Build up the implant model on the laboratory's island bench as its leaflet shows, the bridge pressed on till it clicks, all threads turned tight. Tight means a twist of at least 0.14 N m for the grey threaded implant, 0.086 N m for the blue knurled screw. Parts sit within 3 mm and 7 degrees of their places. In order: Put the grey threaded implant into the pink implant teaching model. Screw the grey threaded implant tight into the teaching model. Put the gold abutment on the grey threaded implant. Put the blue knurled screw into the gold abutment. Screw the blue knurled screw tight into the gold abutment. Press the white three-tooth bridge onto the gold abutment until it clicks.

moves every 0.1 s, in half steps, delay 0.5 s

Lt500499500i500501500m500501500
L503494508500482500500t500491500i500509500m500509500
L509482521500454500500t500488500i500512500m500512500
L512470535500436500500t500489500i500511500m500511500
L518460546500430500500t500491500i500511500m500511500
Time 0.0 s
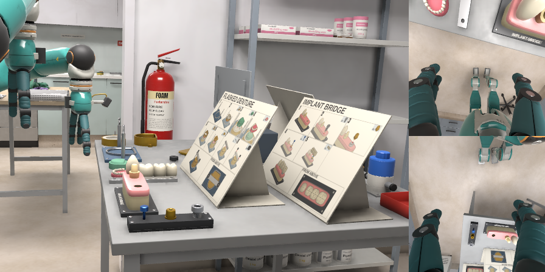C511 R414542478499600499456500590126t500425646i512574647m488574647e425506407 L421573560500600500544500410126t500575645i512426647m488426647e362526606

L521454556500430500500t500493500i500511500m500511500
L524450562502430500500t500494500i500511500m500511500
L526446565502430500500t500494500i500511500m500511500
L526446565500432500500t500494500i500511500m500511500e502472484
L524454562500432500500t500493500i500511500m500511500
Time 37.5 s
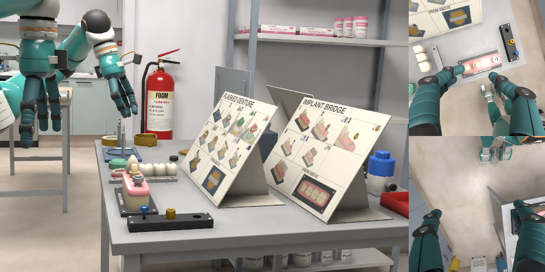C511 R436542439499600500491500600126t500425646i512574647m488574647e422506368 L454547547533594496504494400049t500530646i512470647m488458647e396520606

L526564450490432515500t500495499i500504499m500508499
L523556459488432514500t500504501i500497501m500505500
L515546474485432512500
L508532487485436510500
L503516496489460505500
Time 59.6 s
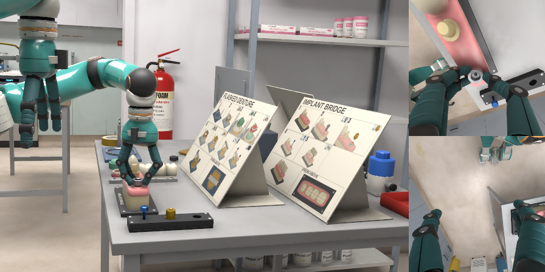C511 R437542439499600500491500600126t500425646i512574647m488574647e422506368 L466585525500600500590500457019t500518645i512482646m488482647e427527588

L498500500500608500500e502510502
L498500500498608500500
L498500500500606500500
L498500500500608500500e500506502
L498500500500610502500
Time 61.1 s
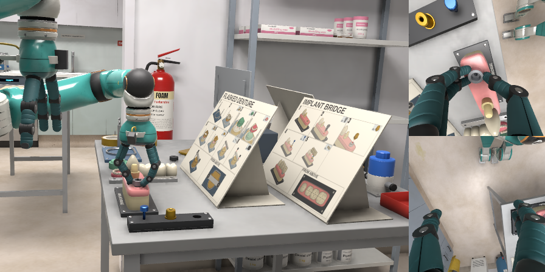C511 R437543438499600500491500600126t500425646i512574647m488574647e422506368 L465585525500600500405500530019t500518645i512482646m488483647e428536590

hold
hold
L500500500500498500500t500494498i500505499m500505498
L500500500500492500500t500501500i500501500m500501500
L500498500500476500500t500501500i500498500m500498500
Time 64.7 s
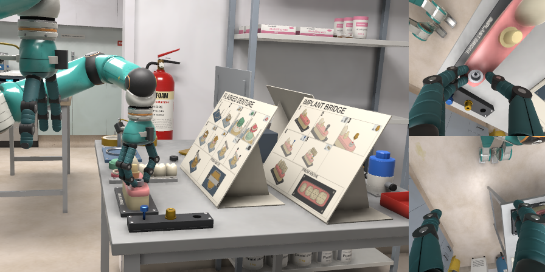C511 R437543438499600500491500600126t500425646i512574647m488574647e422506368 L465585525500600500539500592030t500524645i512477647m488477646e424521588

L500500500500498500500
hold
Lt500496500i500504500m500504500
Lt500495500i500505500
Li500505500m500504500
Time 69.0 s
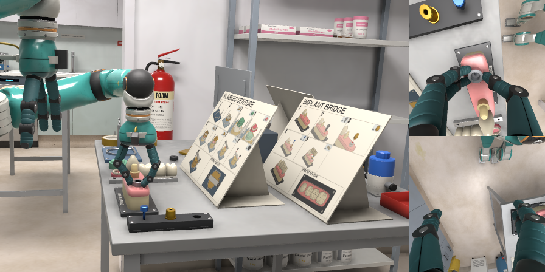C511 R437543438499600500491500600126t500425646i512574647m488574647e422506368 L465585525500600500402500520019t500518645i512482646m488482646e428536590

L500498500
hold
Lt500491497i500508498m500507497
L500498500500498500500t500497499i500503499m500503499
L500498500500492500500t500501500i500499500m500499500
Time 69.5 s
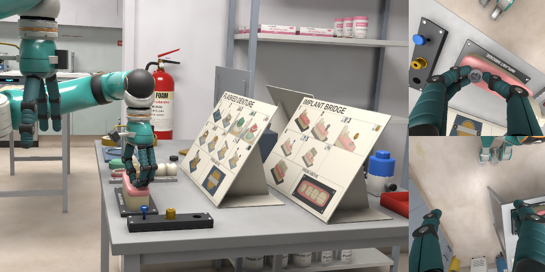C511 R437542438499600500491500600126t500425646i512574647m488574647e422506368 L465586525500600500434500575019t500518645i512482646m488482646e429537590

L500500500500476500500t500502500i500498500m500498500
L500500500500458500500t500503500i500497500m500497500
L500498500500428500500m500497500e498488498
L500498498500404500500m500498500
L500500498500394500500t500502500i500498500
L498502498500392500500e498488498
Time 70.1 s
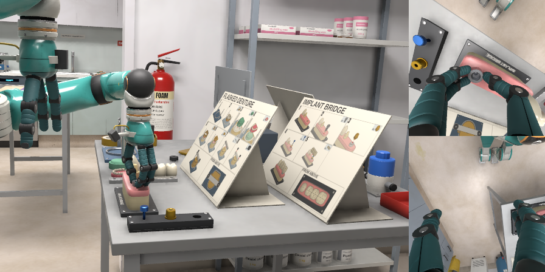C511 R437542439499600500491500600126t500425646i512574647m488574647e422506368 L465585525500600500428500569022t500520645i512481647m488480646e429537590

L500500498500392500500
L500498498500392500500t500501500m500499500
L500500498500390500500e498488498
L502500498500392500500
L502500498500390498500
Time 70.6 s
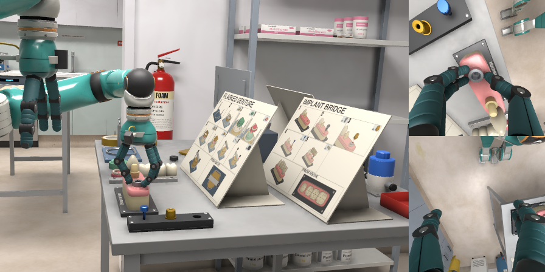C511 R437542439499600500491500600126t500425646i512574647m488574647e422506368 L465585525500600500400500502027t500523645i512478647m488478646e428534590

L502500500500390500500e498490498
L502498500500392500500
L504500500500390500500
L502500500500390500500e498486496
L502500502500390500500
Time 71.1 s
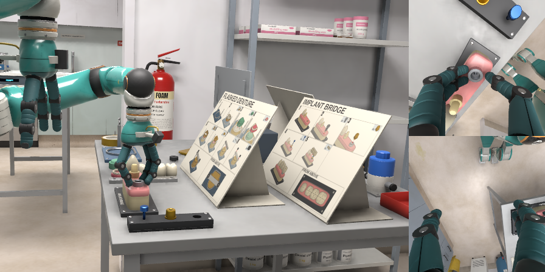C511 R437543439499600500491500600126t500425646i512574647m488574647e422506368 L465585524500600500453500412029t500524645i512477647m488477646e428532589

L502500502500392500500
L502500502500392500500e496486499
L500500502500392500500
L500498502500390500500
L500500502500390500500
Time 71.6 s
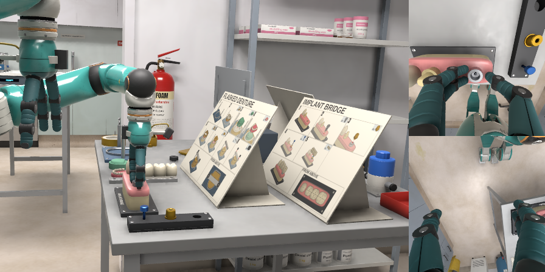C511 R437543439499600500491500600126t500425646i512574647m488574647e422506368 L466585524500600500541500409029t500524645i512477647m488477646e427529589

L500500502502394500500e496484497
L500500502502408500500
L500500500500424500500
L500500500500456500500
L500500502500484500500
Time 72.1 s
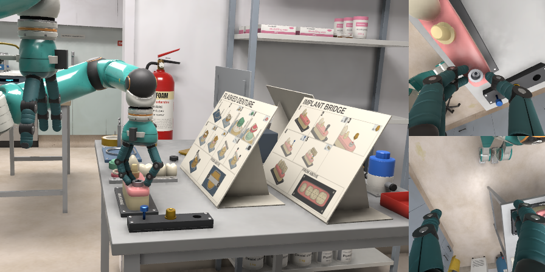C511 R437542439499600500491500600126t500425646i512574647m488574647e422506368 L466585525500600500599500486029t500524645i512477647m488477646e426526589

hold
hold
Lt500496500i500505500m500504500
Li500506500
Lt500496500m500505500
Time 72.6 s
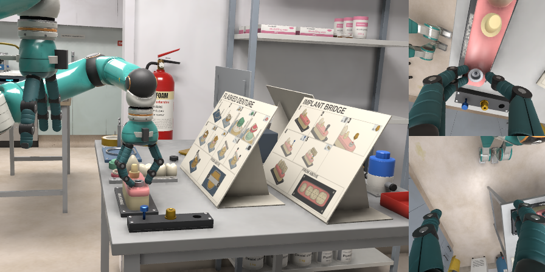C511 R437542439499600500491500600126t500425646i512574647m488574647e422506368 L466585525500600500587500548029t500524645i512477647m488477646e426524588

Lt500496500i500501499m500505500
Lt500496500i500500499m500499500
Lt500499500i500502499m500501500
Lt500495498i500507498m500505498
Lt500491496i500511497m500510497
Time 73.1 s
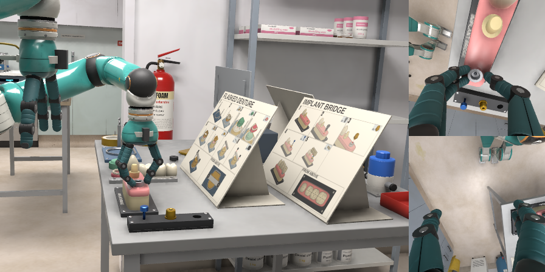C511 R437542439499600500491500600126t500425646i512574647m488574647e422506368 L466585525500600500587500549023t500520645i512481647m488480647e425524588

L500500500500506500500t500487495i500513496m500512496
L500500500500530500500
L500500498500556500500
L500500498500580500500
L500500498500596500500e502504500
L500500498500602500500
L500500498500602500500
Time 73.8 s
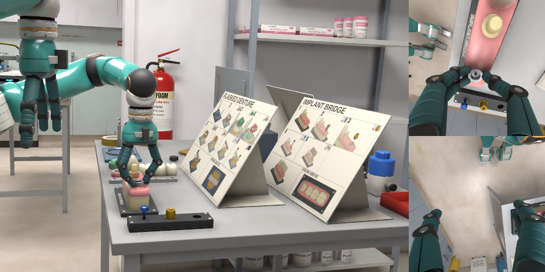C511 R437542438499600500491500600126t500425646i512574647m488574647e422506368 L466585525500600500590500545018t500518645i512482646m488482646e426524588

L500500498500602500500
L500500498500602500500
L498500498500602500500e500504502
L498500498500600500500
L498500498500588500500
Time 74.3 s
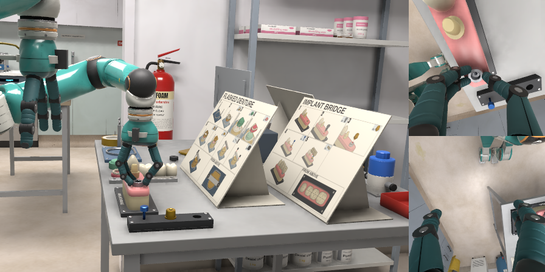C511 R437542438499600500491500600126t500425646i512574647m488574647e422506368 L466585525500600500594500466018t500518645i512483646m488482646e427527588

L498500498500574500500
L498500500500568500500
L498500500500566502500
L498500500500566502500
L498500498500566500500e500500500
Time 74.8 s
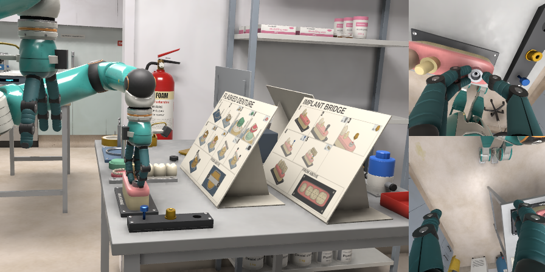C511 R437542439499600500491500600126t500425646i512574647m488574647e422506368 L466585524500600500523500403018t500518645i512483646m488482646e427529589

L500500500500564500500
L500500500500562500500
L500500500500548500500
L502500498500532500500t500487495i500514496m500506498
L503500496500524500500
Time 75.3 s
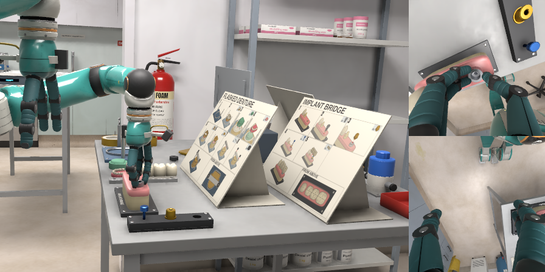C511 R437542439499600500491500600126t500425646i512574647m488574647e422506368 L465585524500600500468500405018t500518645i512482647m488483646e428531589

L503500496498524500500
L500500500500492500500
hold
L502500498
hold
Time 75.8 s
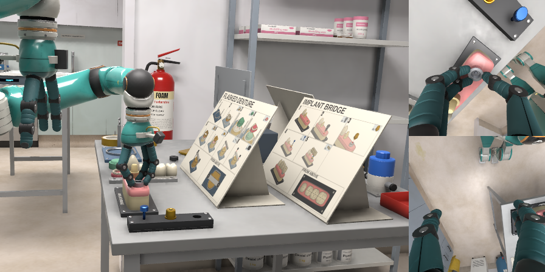C511 R436542439499600500491500600126t500425646i512574647m488574647e422506368 L464585525500600501430500429017t500518645i512481647m488486645e428532589

hold
L502500500500514500500
L502500500498526500500
L502500500498520500500
Li500515495m500504499
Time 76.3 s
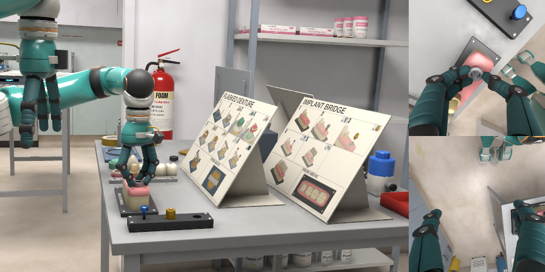C511 R437542439499600500491500600126t500425646i512574647m488574647e422506368 L464585525500600501432500426017t500518645i512481647m488485645e428533589

hold
hold
L500500500500500500500
hold
hold
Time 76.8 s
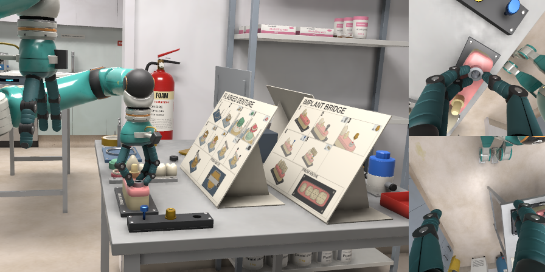C511 R436542439499600500491500600126t500425646i512574647m488574647e422506368 L464585525500600500424500435017t500518645i512481647m488486645e428533590

hold
L500500500500500500500
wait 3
Lt500491496i500511496m500502499
L502500500500502500500t500497499i500503499m500501500
L502500498t500501500i500499500m500499500
L502500498500502500500t500502500i500498500m500497500
Lt500503500i500497500m500496500
Lt500504500i500496500m500494500
Lt500507500i500495499m500491500
Lt500505500m500491500
Li500499500m500495501
hold
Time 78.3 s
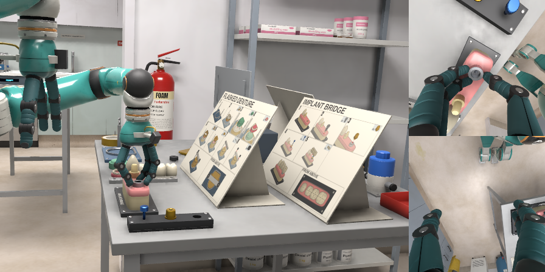C511 R437542439499600500491500600126t500425646i512574647m488574647e422506368 L464585525500600500424500435023t500520645i512478647m488483646e428533590

hold
L500496500
L500490500
L500474500500498500500
L505462493500490500500
L525464475500466500500
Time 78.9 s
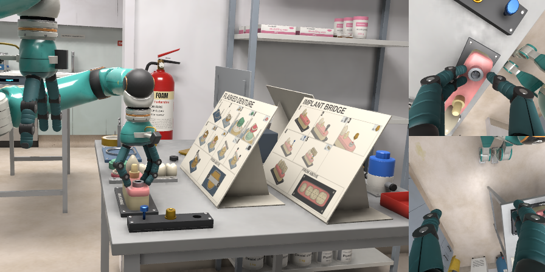C511 R437542439499600500491500600126t500425646i512574647m488574647e422506368 L465585525500600500424500435035t500526645i512474647m488474647e428533590

L544474452500446500500
L559490436500436500500
L564504430500434500500e547492422
L566512427500434500500e542494418
L562518430500436498500
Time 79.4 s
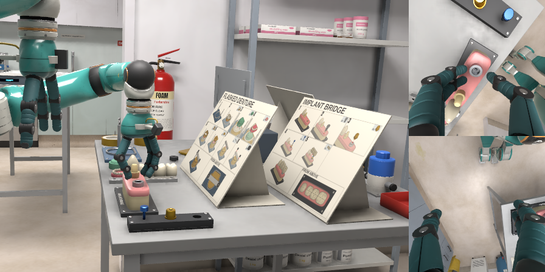C511 R436542439499600500491500600126t500425646i512574647m488574647e422506368 L468578521500600500436500423035t500526645i512475647m488475647e429530587

L549532444500436498500
L536542461500436498500
L520540479500434498500
L505532493500440498500
L500518498500464498500
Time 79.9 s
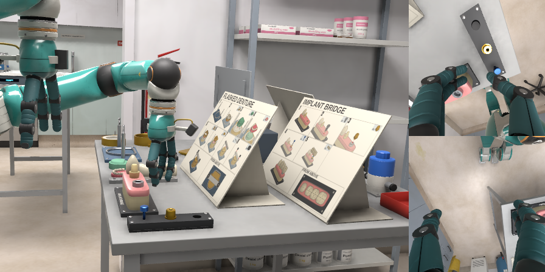C511 R437542438499600500491500600126t500425646i512574647m488574647e422506368 L483579505499600500485500401035t500526645i512475647m488475647e442529566

hold
hold
L500502500
L500512500
L498522502
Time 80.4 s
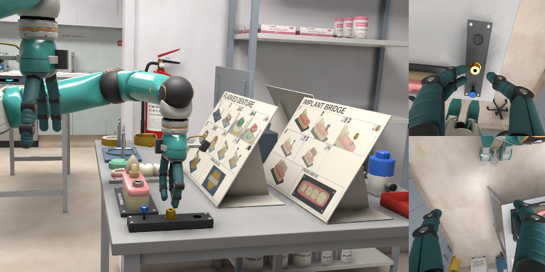C511 R437542439499600500491500600126t500425646i512574647m488574647e422506368 L488588499500600500536500407035t500526645i512475647m488475647e445532560

L498526500
L500524500
L500518500
L500512500
hold
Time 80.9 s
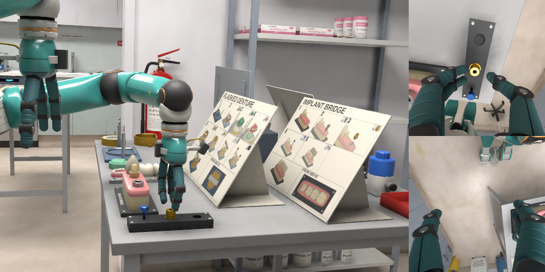C511 R437542439499600500491500600126t500425646i512574647m488574647e422506368 L488591499500600500536500407035t500526645i512475647m488475647e445534561

hold
hold
Lt500495500i500506500m500505500
hold
Li500506500m500505500
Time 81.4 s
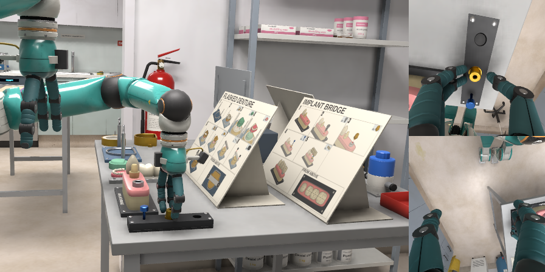C511 R437542439499600500491500600126t500425646i512574647m488574647e422506368 L488595499500600500536500407035t500526645i512475647m488475647e445536561

Lt500495500i500506499m500505500
Lt500496500i500506500m500505500
Lt500496500i500506500m500505500
Lt500496500i500505500m500505500
Lt500496500i500500499m500506499
Lt500496500i500499499m500501499
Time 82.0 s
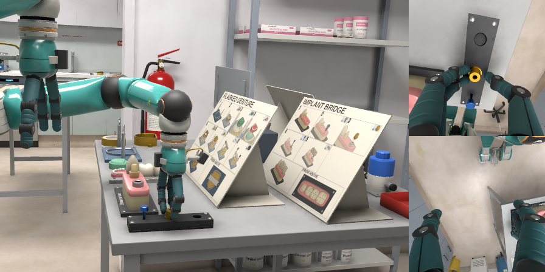C511 R437542439499600500491500600126t500425646i512574647m488574647e422506368 L488595499500600500536500407023t500521645i512481647m488480647e445536561

Lt500498499i500504499m500503499
Lt500494497i500509498m500506498
Lt500492496i500511497m500509497
L500492500i500509497m500508497
L500476498
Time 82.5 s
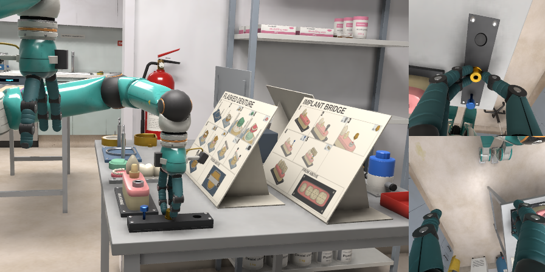C511 R437542439499600500491500600126t500425646i512574647m488574647e422506368 L488595499500600500536500407015t500516646i512484647m488485647e445536561

L500456500
L498440502t500492497
L491430511
L479428525t500491497i500508497
L463440541e471464546
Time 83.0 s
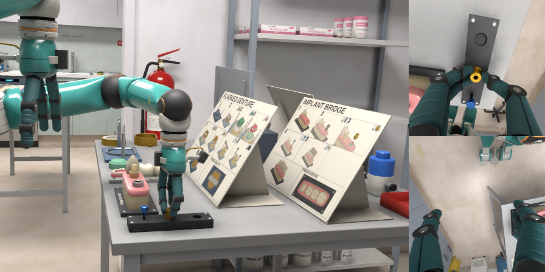C511 R437542439499600500491500600126t500425646i512574647m488574647e422506368 L488592499500600500536500407012t500515645i512487647m488486646e445535561

L451462556m500508497e463470563
L444484565i500509497
L442498568t500489496i500510497m500509497
L445500561t500488495i500510496
L452504554
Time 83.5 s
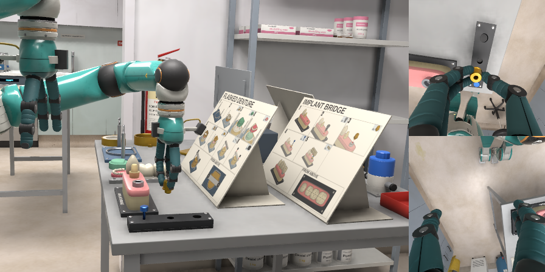C511 R437542438499600500491500600126t500425646i512574647m488574647e422506368 L483576504500600500536500407012t500515645i512487647m488486646e441526566

L463510541
L477516525
L489514511
hold
hold
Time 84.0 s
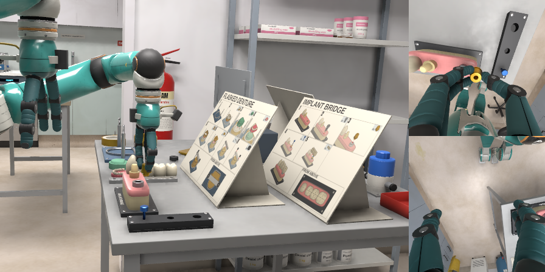C511 R437542439499600500491500600126t500425646i512574647m488574647e422506368 L469574521501600500536499407011t500515645i512487647m488486646e429525584

hold
L500502500
L500504500
L500506502
L502508502
L502510502
